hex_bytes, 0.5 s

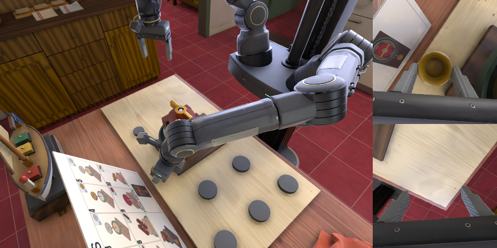R -123 396 708, 2 100 3, -95 1 31, 88. L -101 584 331, -34 93 15, 40 0 92, 57. Camera 640, -3 74 67, 100 4 0

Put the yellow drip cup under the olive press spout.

800800800800800800328A107FE2E78337FE786847
